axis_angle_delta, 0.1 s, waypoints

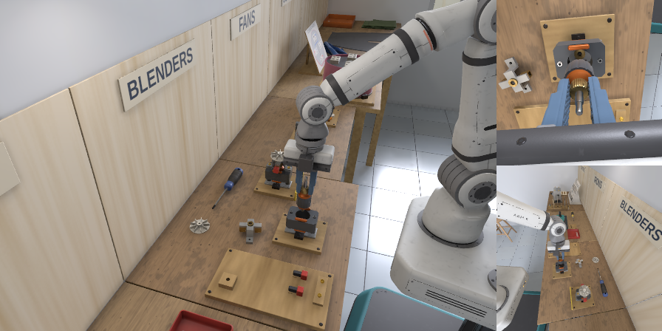R 412 217 159, 0 0 -100, -98 -19 0, 19. Camera 185 915 695, 41 -73 -55, -87 -49 0

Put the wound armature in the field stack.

position: 0.0 0.0 -0.1; rotation: 0.55 0.21 0.81 0.4; gripper: 0.0
